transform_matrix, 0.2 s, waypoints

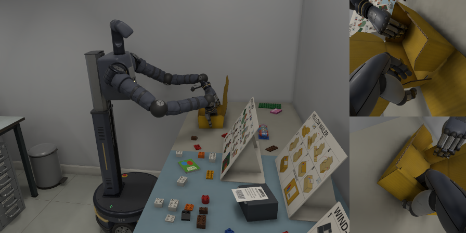R 608 -100 26, 14 0 -99, 1 100 0, 5, tips 13 39 123, 21 59 125, 3 59 124, -13 58 121, -28 59 109. L 649 133 66, 50 -2 -87, 4 100 0, 29, tips 15 -25 124, 21 -69 125, 4 -69 125, -13 -69 122, -28 -72 109. Base. Camera 550 -1775 726, -9 93 -36, 100 8 -5
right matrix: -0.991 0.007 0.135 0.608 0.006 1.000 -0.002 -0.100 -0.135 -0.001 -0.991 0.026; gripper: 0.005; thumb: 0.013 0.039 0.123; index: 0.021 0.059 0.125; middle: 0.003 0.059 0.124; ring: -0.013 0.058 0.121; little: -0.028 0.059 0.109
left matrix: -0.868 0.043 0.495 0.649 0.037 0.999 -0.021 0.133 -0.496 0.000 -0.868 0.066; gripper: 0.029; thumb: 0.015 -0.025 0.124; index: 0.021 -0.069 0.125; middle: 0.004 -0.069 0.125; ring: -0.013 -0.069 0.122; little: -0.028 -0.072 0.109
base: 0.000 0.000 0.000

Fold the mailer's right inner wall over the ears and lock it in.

right matrix: -0.991 0.007 0.134 0.608 0.007 1.000 -0.003 -0.100 -0.134 -0.002 -0.991 0.024; gripper: 0.000; thumb: 0.015 0.048 0.120; index: 0.021 0.052 0.123; middle: 0.004 0.057 0.123; ring: -0.013 0.057 0.121
left matrix: -0.868 0.042 0.495 0.649 0.037 0.999 -0.021 0.134 -0.496 0.000 -0.869 0.066; gripper: 0.024; thumb: 0.015 -0.028 0.124; index: 0.021 -0.065 0.125; middle: 0.004 -0.065 0.125; ring: -0.013 -0.065 0.122; little: -0.028 -0.067 0.109
